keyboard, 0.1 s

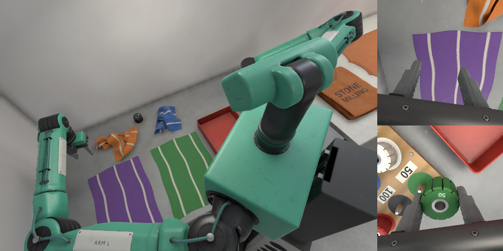R 225 841 777, 0 100 0, -99 0 16, 48. L -517 741 421, 0 100 0, 97 0 26, 55. Base. Camera 957, -7 80 59, 100 9 0

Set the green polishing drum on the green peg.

R> d14 f9 w4 x16
